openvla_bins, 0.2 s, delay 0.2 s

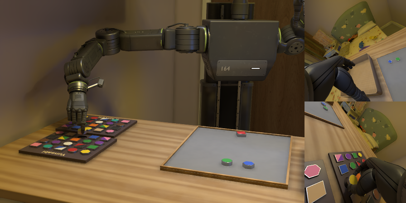R -222 87 1278, -1 97 23, 17 22 -96, 14, tips 13 21 104, 13 59 105, 5 37 56, -8 35 50, -18 34 45. L 422 -216 1125, -1 97 23, -5 -23 97, 81, tips 13 10 103, 18 -89 104, 3 -90 105, -11 -90 102, -24 -88 86. Base. Camera 415, 1 -97 -23

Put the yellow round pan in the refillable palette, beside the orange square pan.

128 128 128 128 128 128 0 128 128 128 128 128 128 128 128 128 128 128 128 128 128 128 128 128 128 128 128 128 255 128 128 128 128 128 128 128 128 128 128 128 128 128 128 128 128 128 128
